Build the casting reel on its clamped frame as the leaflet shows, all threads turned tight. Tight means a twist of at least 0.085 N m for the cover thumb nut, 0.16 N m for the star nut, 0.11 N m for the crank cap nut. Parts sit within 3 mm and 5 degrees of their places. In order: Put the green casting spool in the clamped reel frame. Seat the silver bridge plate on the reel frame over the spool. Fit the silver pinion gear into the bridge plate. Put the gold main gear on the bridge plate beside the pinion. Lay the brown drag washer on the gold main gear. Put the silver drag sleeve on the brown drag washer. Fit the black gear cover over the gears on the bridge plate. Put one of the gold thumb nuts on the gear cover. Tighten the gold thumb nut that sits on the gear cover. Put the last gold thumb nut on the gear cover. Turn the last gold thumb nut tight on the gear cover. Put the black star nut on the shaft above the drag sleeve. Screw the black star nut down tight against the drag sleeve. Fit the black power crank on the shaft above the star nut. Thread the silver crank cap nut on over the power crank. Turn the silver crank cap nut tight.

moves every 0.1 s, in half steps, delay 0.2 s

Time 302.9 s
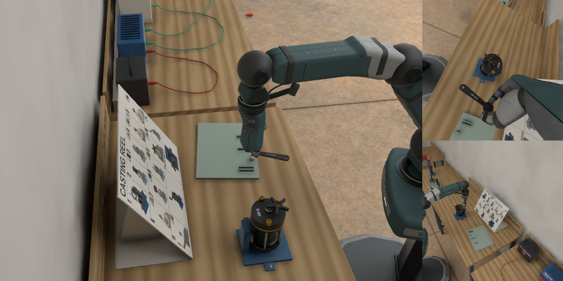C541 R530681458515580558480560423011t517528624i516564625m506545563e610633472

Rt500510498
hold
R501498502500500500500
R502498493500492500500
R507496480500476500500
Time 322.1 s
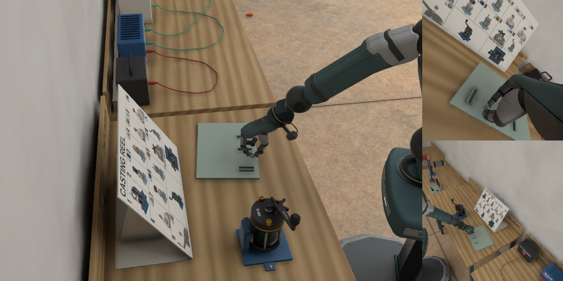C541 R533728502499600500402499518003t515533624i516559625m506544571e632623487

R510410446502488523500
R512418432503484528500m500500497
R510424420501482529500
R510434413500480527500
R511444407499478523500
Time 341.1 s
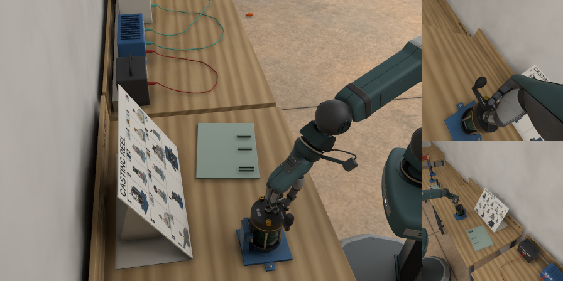C541 R543695422500600500411500455004t515534624i516562626m506544574e644620477

R503502535500506497500i500488497
R503502540500508497500t497497501i500484497
R499500533i501477496
R494498515500504500500i502482496
R482500503i500498500
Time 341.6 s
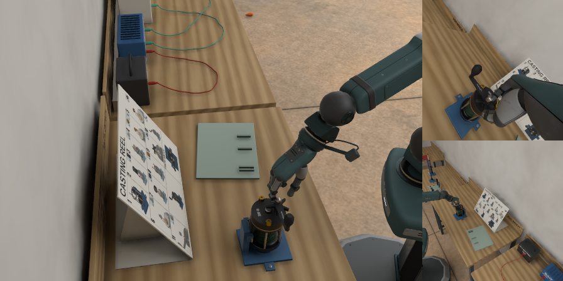C541 R545695430500600500408500460011t516532624i514571626m506544574e648620480

R479502495i499505502
R478500487500498500500i499507502
R476500478
R475500473500496500500
R479500471500496500500
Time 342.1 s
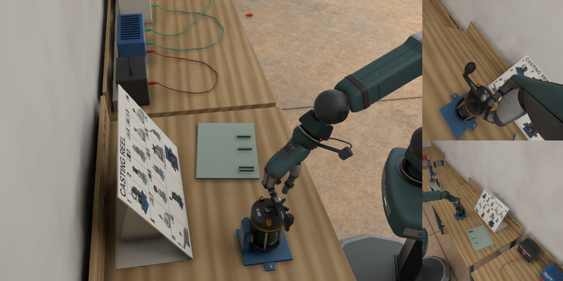C541 R541695431500600500408500461006t515531625i516560625m506544574e645620479

R482500466500494500500
R487500465498494501500
R491500464498496501500t506507499
R494500472498496501500t511513499
R496500481t517518498
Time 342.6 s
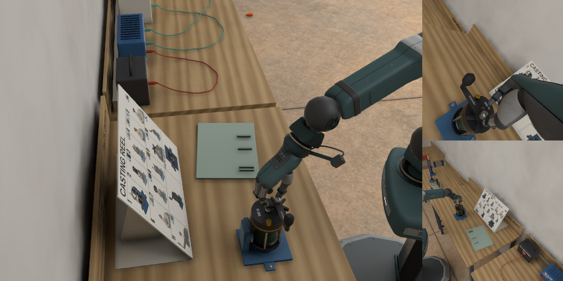C541 R536695423500600500410500457017t506521625i516562625m506544574e638622475

R498500487t521523498
Rt523527497
Rt526530496
R498498487t528533494
R501498482498500501500t530536493
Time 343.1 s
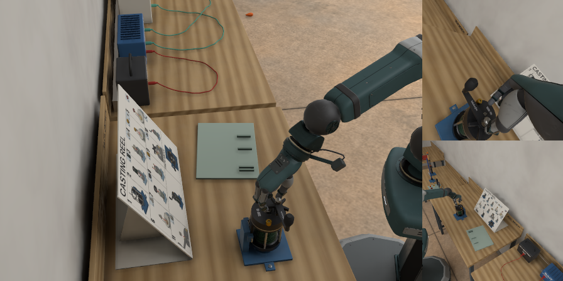C541 R536695421500600500411500455022t499515624i516562625m506544574e637622474

R506498481t532539491
R511498484498500501500t534541489
R514498492t539543487
R514500505t527539485
R518500531499504498500t495493504
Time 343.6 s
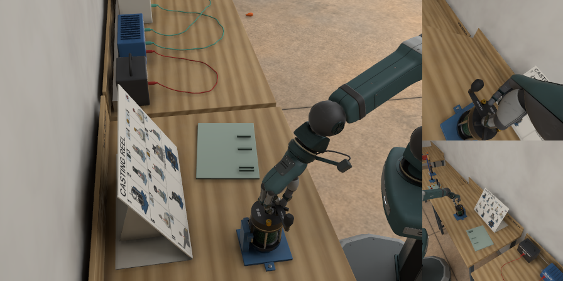C541 R539694418499600500412499453000t522538622i516562625m506544574e639622474

R523498538499506498500t487477511
R521500535500506500500t485475510
R516500535500506500500t489486504
R516500535t493494502
R512502536502506499500i500492499
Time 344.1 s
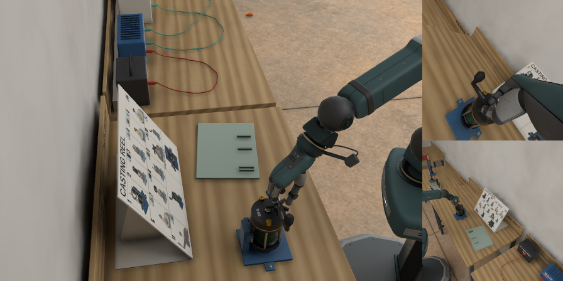C541 R544695425499600500410499457005t521535623i515567626m506544574e645620478

R503502540i499485497
R496502538500506497500i498478496
R493500520i502478496
R484500502500502500500i500496499
R476500495i500504501
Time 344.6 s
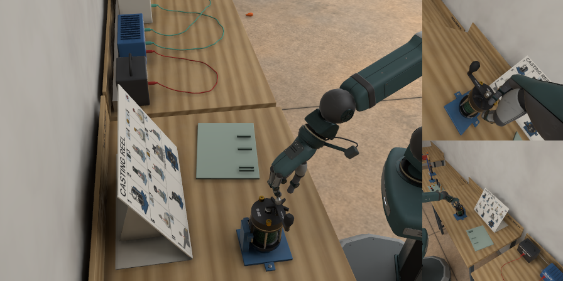C541 R545695432500600500408500461006t515531625i516560625m506544574e649620480

R476500488i499506502
R477500479500498500500
R477500472500496500500
R479500468500496500500
R481500467500494500500
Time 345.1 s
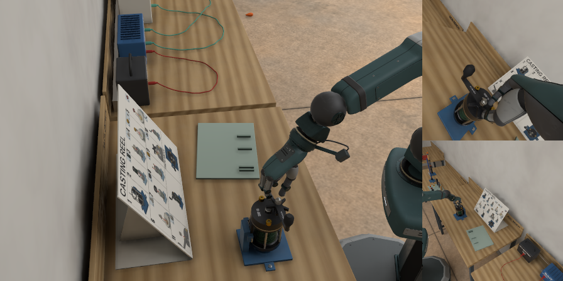C541 R539695429500600500408500461006t515531625i515562626m506544574e644620478

R485500466
R491500464498496501500t505508499
R496500468498496501500t510514498
R500500473498496501500t516520498
R508500477498496501500t520525497
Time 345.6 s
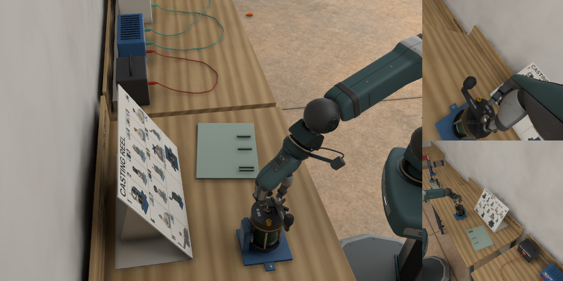C541 R536695422501600500410501456022t501516625i515562626m506544574e637622474

R514500485t524529497
R516500495t526533495
R518502514t510517495
R523496521500502497500t497496502
R523496511506500491500t493489504
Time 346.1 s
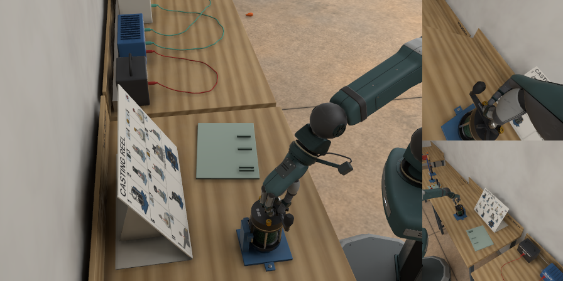C541 R539695419500600500411500454000t522542621i515562626m506544574e639621474

R518496507508500487500t493489504
R516496508508500484500t496494501
R516498508508500484500
R510500507506500488500
hold
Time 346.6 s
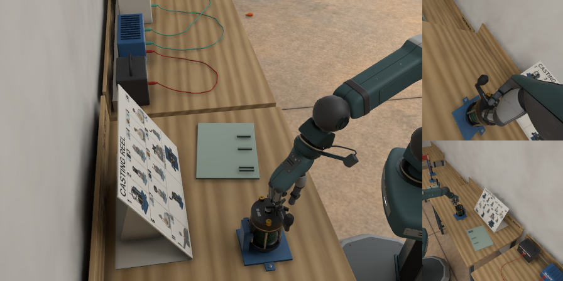C541 R544694422508600504411509455006t516532624i515562626m506544574e641621476

hold
Ri500501499
hold
hold
hold
Ri500500501
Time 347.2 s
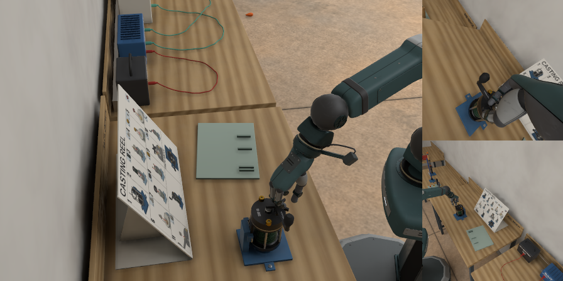C541 R546694423514599507412515455006t515532624i516562625m506544574e640621475

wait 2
R499500506502502499500
R496500511
R492500516500504500500i499500500
R490502517500504500500
R491502519500504500500
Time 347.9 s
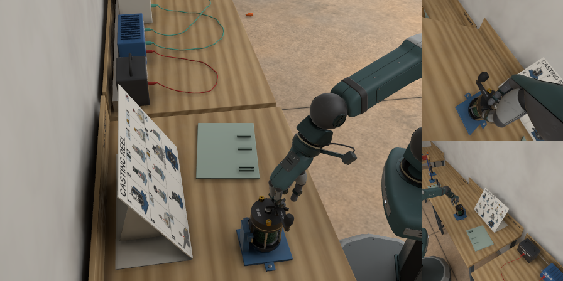C541 R545694424514599507412516456006t515532624i516562626m506544574e640621475

R489502523500504500500i498502499
R487502527500504500500
R485502526500504500500
R483500525i496503500
R481500524
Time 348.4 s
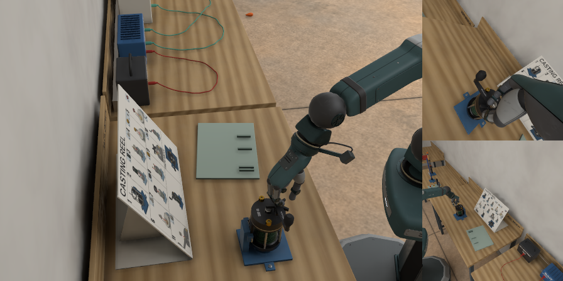C541 R545694425514599507411516458006t515532624i518561625m506544574e640621475

R481500524500504500500i495505501
R478498524i494507502
R478498524
R478498524i493510502
Ri493513502
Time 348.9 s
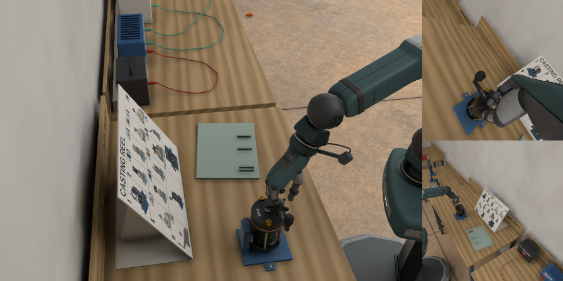C541 R544694424514599507411516458004t515531624i518557624m506544574e639621475

Ri492515503
Ri492517503
R482496526i491519503
Ri491520502
Ri490521502
Ri490523502
R477496527i490524502
R473498525i489525502
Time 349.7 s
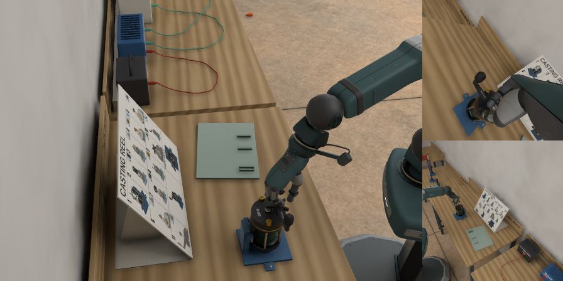C541 R544694424515599507410516458003t515531624i516555624m506544574e638622475

Ri489527502
Ri488529502
Ri488531502
Ri488532502
Ri487534502
Ri487535501
Ri487537501
R472496523i486538501
R471496524498504501500i486539500
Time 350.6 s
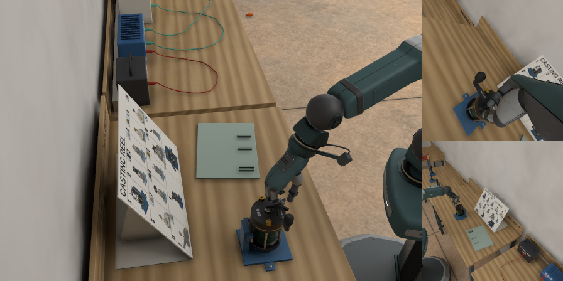C541 R544694424515599507411516458003t515531624i516555623m506544574e638622474

R471498524i486540500
Ri486540499
hold
hold
hold
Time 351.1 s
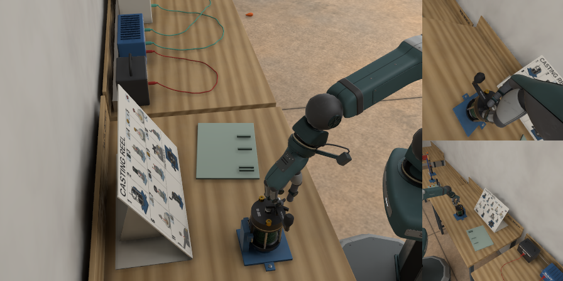C541 R543694424515599506410516459004t515532624i516557624m506544574e637622474

R492502509i500486500
R501498494i504470501
R499500498500498500500i504471500
hold
Ri501493499
